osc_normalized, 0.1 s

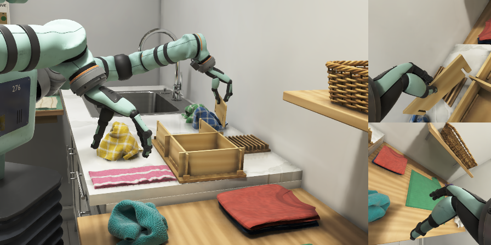R 463 -166 203, 0 0 -100, 100 0 0, 81, tips 13 -10 103, 18 89 104, 3 90 105. L 558 472 163, 0 0 -100, -96 -28 -1, 0, tips 13 -34 104, 18 -46 105, 2 -46 105. Base. Camera 721 -806 443, -21 94 -27, 97 23 3

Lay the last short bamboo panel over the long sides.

[0.000, 0.000, 0.000, 0.000, 0.000, 0.000, -1.00, 0.000, 0.000, 0.000, 0.000, 0.000, 0.000, 0.000, 0.000, 0.000, -0.032, 0.002, -0.002, 0.002, -0.001, -0.082, 1.00, 0.000, 0.000, 0.000, 0.000, 0.000, 0.000, 0.000, 0.000, 0.000, 0.000, 0.000, 0.000]
